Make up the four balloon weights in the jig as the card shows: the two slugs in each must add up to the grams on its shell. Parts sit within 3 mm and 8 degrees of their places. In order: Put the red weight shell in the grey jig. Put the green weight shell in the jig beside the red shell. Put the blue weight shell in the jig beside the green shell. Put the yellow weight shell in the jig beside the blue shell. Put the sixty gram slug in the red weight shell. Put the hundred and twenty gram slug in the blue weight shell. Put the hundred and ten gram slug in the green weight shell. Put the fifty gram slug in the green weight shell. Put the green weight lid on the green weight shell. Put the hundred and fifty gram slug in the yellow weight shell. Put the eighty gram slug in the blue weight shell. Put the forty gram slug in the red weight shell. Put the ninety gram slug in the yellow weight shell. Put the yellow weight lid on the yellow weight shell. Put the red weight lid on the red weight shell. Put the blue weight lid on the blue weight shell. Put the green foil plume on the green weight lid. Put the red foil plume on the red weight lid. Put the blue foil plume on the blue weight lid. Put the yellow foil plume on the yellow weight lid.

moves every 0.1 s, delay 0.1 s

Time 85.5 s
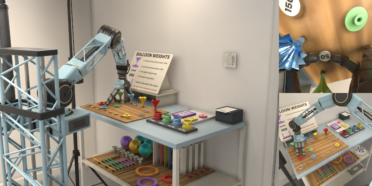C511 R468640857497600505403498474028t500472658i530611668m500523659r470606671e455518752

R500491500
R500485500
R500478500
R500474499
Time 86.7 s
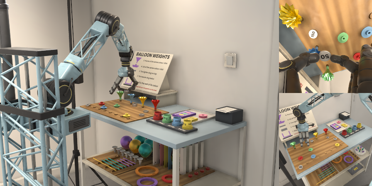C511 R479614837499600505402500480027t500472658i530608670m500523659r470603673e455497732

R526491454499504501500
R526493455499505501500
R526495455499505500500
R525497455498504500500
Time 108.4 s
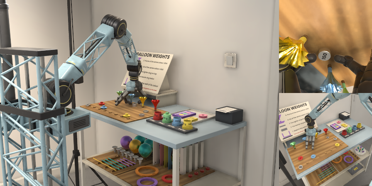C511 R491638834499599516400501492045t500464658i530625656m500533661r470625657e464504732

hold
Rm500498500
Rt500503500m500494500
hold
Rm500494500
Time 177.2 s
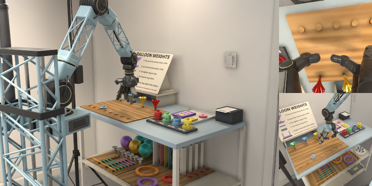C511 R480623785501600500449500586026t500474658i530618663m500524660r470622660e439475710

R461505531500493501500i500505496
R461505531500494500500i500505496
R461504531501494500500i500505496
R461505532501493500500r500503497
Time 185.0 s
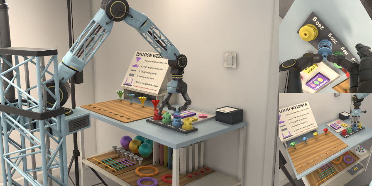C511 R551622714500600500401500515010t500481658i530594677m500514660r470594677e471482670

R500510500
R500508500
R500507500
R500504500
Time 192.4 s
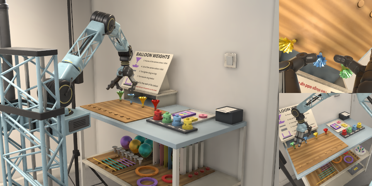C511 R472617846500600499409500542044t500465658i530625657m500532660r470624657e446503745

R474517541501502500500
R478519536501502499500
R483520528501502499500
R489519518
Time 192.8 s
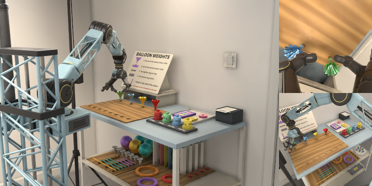C511 R462625863500600499410501545044t500465658i530625657m500532660r470624657e441516758

R494518509
R498515503
R500510500
hold
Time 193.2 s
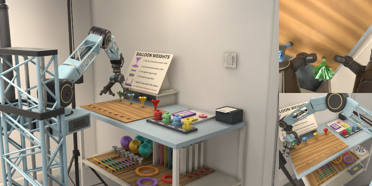C511 R460632867500600499411501545044t500465658i530625657m500532660r470624657e441520761

hold
R500500500
hold
R501502501
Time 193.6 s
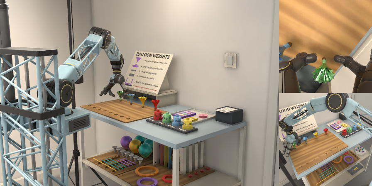C511 R460633867500600500411501545044t500465658i530625657m500532660r470624657e441520761

R503506504
R504510507
R506512511
R507509512501501501500
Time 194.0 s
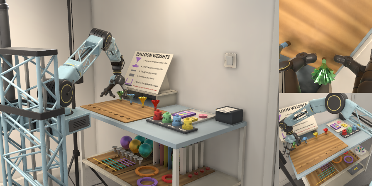C511 R461636869500600500411500545044t500465658i530625657m500532660r470624657e442525764

R507506512
R506503511
R504502508
R502501505
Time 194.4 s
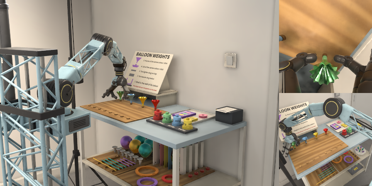C511 R464638874499600500411499546044t500465658i530625657m500532660r470624657e442532767

hold
hold
hold
hold
Rt500505500m500496500
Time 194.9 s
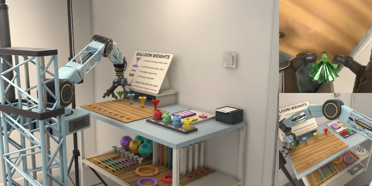C511 R464638875499600500411499546044t500465658i530625657m500532660r470624657e442532767

Rt500506500m500495500
Rt500506500m500495500
Rt500504500m500495500
Rt500503500m500495500
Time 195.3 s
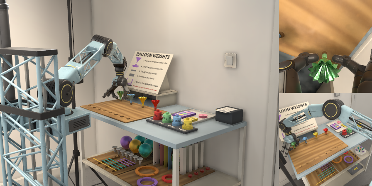C511 R464638875500600501411499546032t500471658i530625657m500527660r470624657e442532767

Rm500495500
Rt500503500m500495500
Rt500503500m500495500
Rt500504500m500495500
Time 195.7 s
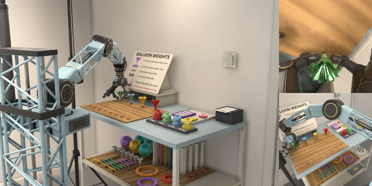C511 R464638875500600501411499546024t500474658i530625657m500521660r470624657e442532767

Rt500504500m500495500
Rt500504500m500495500
Rt500504500m500495500
Rt500504500m500495500
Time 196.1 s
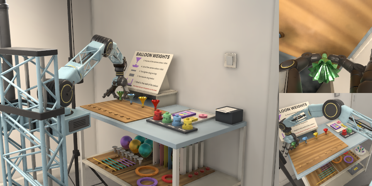C511 R464638875500600500411499546014t500478658i530625657m500515660r470624657e442532767

Rt500504500m500495500
Rt500500499m500499499
Rt500502498i500497503m500496497r500497502
Rt500503497i500493506m500493495r500493506
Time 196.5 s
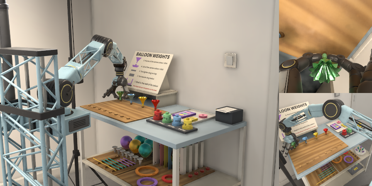C511 R464638875499600501411499546011t500479658i530624657m500513660r470623658e442532767

Rt500504497i500493506r500492506
R500498500t500505498i500492506m500492497r500492506
R500496500i500492506m500493497r500492506
R501492499i500492506r500492505
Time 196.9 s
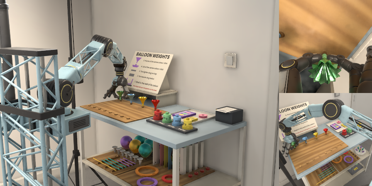C511 R464637875500600500411499546009t500480657i530615665m500512660r470614665e442532767

R501489498i500492505r500492505
R504483493i500492505r500492505
R508475485500499500500i500492505r500492505
R514470474500498500500i500492505r500492504
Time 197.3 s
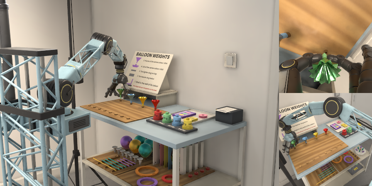C511 R466630872500600501411499545009t500480657i530605671m500512660r470604671e443526763

R519469465500498500500i500493504r500491504
R522471459499497500500
R524473456499497500500
R524477455499497500500
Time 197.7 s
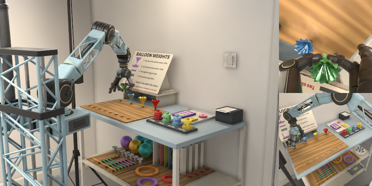C511 R475618855500600501409500541009t500480657i530599675m500512660r470596675e448508749

R524480455499497501500
R524483455499498501500
R525486455499498500500i500498500r500499501
R524489455499497500500
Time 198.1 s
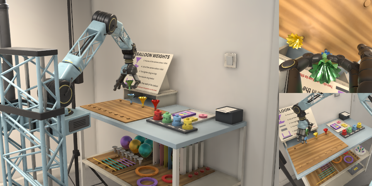C511 R485610835500600501407500538009t500480657i530598675m500512660r470596675e451495734

R524491455499497500500i500498501
R525493455499497500500i500498501
R525495455499497501500
R524497455499497501500
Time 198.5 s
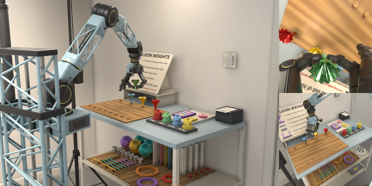C511 R497607813500600500406500533009t500480657i530595676m500512660r470595676e454487720

R524499455500498500500
R523500456500498500500
R524502456499497500500
R524504456499497500500
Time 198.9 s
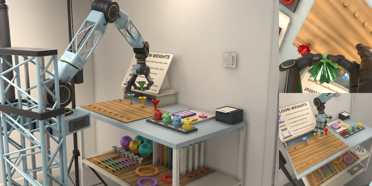C511 R506608796500600500404500529009t500480657i530595676m500512660r470595676e456482708

R524504455500497500500
R524504455500497500500
R524506455499498500500
R524507455499498500500
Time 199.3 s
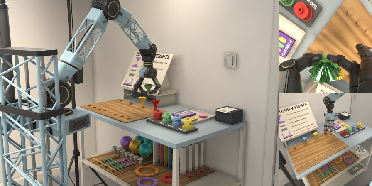C511 R516610776500600500403500525009t500480657i530595676m500512660r470595676e458479697

R524506455500497500500
R524507455500497500500
R524507456499497500500
R524507455499497500500
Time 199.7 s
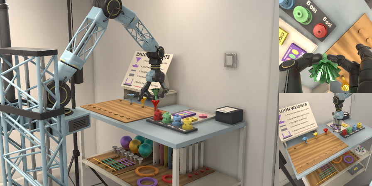C511 R526613756500600500402500521009t500480657i530595676m500512660r470595676e460478688

R524506455
R522505458500498499500
R520505463499498499500
R515504471499498500500
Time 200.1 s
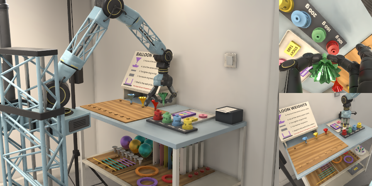C511 R536615738501600500402501517009t500480657i530595676m500512660r470595676e463477680

R510503481
R505502490
R502501497
hold
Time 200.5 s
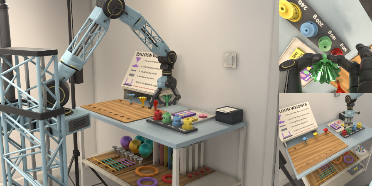C511 R539616732500600500401500516009t500480657i530595676m500512660r470595676e464478677

R500500500
hold
R500503499
R500508496500499500500
R499511494
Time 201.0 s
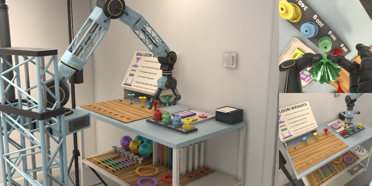C511 R539618732500600500401500516009t500480657i530595676m500512660r470595676e465478677

R499511494501500500500
R499509496
R500508498
R500506500
